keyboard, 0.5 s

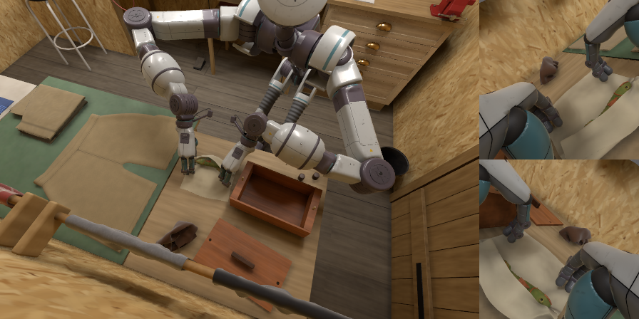R -185 864 457, -1 99 -12, -6 -12 -99, 60, tips 21 18 153, 30 98 155, 6 98 155. L -17 865 406, -6 99 -9, 54 11 84, 61, tips 21 -17 153, 29 -98 155, 6 -98 155. Camera 1690, 2 88 48, 100 -2 0

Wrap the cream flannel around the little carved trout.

R> a3 s8 x1 L> a3 s10 x2 thumb 0 -1 0
